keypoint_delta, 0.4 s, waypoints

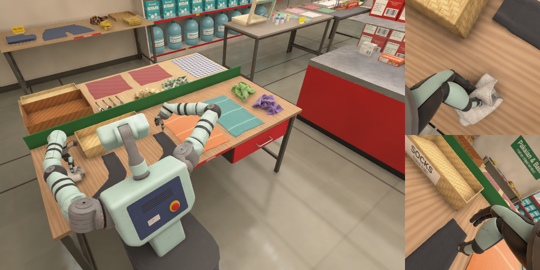R -273 967 1245, 0 100 0, -65 0 76, 50, tips 13 8 105, 17 71 105, 4 71 106. L -718 1019 907, 35 63 -70, 28 -78 -56, 4, tips 12 -28 105, 18 -43 105, 4 -46 104. Base. Camera 1814, 0 64 77, 100 0 0

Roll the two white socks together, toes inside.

R500500500503500497497500503t500500500i500499500m500500500 L497504506496511508498503504t505466483i497521488m499507497 B500500500
